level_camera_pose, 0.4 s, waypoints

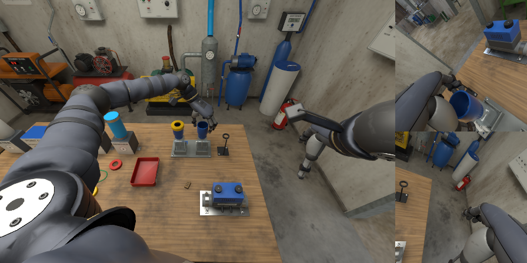R 272 321 221, 0 100 0, 47 0 88, 96, tips 15 -12 123, 21 106 124, 4 106 125, -13 107 122, -28 104 102. L 24 483 491, -1 100 0, -90 -1 43, 61, tips 15 -8 124, 24 -85 126, 6 -84 125, -10 -41 62, -22 -39 56. Base. Camera 668, 0 72 69, 100 0 0
R568580305500600500547500588096t500500500i500500500m500500500r500500500l500500500 L506621373499600500410499543061t500500500i500500500m500500500r500500500l500500500 B500500500

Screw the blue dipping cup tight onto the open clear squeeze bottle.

L506621373500600499403500477062t501500500r500500503l500500502
